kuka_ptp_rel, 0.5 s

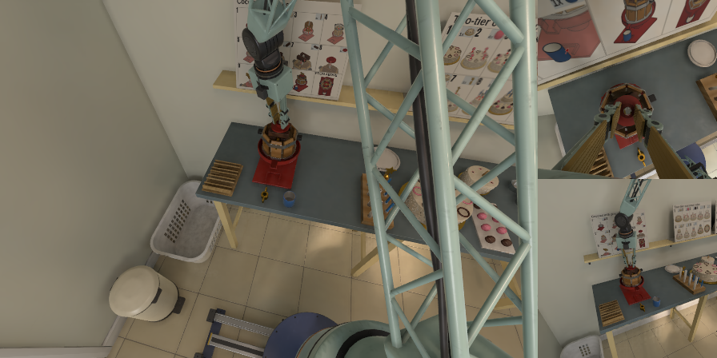R joints -30 40 102 -24 33 -100, 773 348 248, 22 -13 -97, -50 -86 1, 32. Torso joints 264. Base. Camera 52 227 844, 58 13 -81, 22 -97 0

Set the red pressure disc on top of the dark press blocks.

PTP_REL {A1 0.08, A2 0.32, A3 0.14, A4 -0.02, A5 -0.60, A6 0.08}
GRIP(43.7)
